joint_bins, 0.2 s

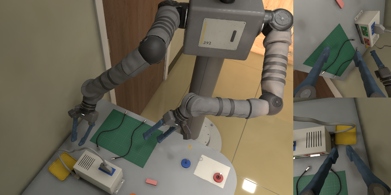R joints 108 2 133 100 -36 -50 81, 569 -580 100, 57 -25 -79, -33 -94 6, 24. L joints 63 2 -78 88 -148 70 86, 513 -247 118, 26 -60 -76, 29 -70 65, 72. Camera 1095 -203 1154, -61 -8 -79, -14 99 1

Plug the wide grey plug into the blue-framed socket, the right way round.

109 126 122 116 153 121 141 49 128 128 128 128 128 128 128 147
